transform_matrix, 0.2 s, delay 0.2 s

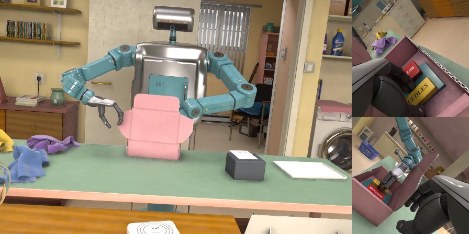R 505 -184 134, 4 40 -91, 4 91 40, 30, tips 15 25 124, 21 69 125, 4 70 125. L 441 25 30, 1 -3 -100, 0 100 -3, 36, tips 16 -20 125, 21 -70 125, 5 -72 125. Base. Camera 1995 152 460, -98 -5 -18, -7 99 8
right matrix: -0.998 0.038 0.042 0.505 0.052 0.914 0.403 -0.184 -0.023 0.404 -0.914 0.134; gripper: 0.030; thumb: 0.015 0.025 0.124; index: 0.021 0.069 0.125; middle: 0.004 0.070 0.125
left matrix: -1.000 0.002 0.012 0.441 0.002 1.000 -0.029 0.025 -0.013 -0.029 -1.000 0.030; gripper: 0.036; thumb: 0.016 -0.020 0.125; index: 0.021 -0.070 0.125; middle: 0.005 -0.072 0.125
base: 0.000 0.000 0.000

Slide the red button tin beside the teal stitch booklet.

right matrix: -0.987 0.034 0.156 0.466 0.094 0.913 0.396 -0.169 -0.129 0.406 -0.905 0.131; thumb: 0.016 0.024 0.124; index: 0.020 0.070 0.125
left matrix: -1.000 0.003 0.001 0.439 0.003 1.000 -0.003 0.027 -0.001 -0.003 -1.000 0.021; gripper: 0.035; thumb: 0.016 -0.021 0.125; middle: 0.005 -0.071 0.127
